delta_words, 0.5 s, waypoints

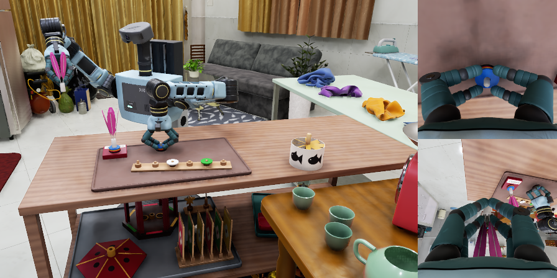R -522 250 1166, 27 79 -55, 90 0 44, 0, tips 19 -5 130, 19 8 130, -19 10 132, -19 -11 132. L -171 482 1094, -1 100 0, -100 -1 -7, 13, tips 19 15 109, 19 -15 108, -19 -15 108, -19 13 107. Base. Camera 1332, 0 37 93, 100 0 0

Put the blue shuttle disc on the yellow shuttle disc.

R right 0 tipaway 0t500503499i500497498m500492497r500508497 L down 2 close 3t500499501i500501500m500501500r500499500
